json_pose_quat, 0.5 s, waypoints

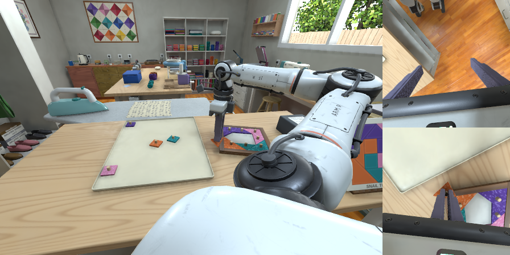R 197 -606 71, 0 1 -100, -9 -100 -1, 8. L 492 182 362, 0 0 -100, 0 100 0, 128. Base. Head -68 30. Camera 104 -84 418, 32 -80 -50, -93 -37 0
{"right": {"position": [0.197, -0.606, 0.071], "rotation": [0.006, -0.999, 0.045, -0.002], "gripper": 0.008}, "left": {"position": [0.492, 0.182, 0.362], "rotation": [0.000, -0.001, 1.000, -0.001], "gripper": 0.128}, "base": [0.000, 0.000, 0.000], "head": [-1.187, 0.523]}

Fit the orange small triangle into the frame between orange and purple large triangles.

{"right": {"position": [0.161, -0.706, 0.061], "rotation": [0.001, -0.994, -0.107, 0.000], "gripper": 0.007}, "left": {"position": [0.492, 0.182, 0.363]}}
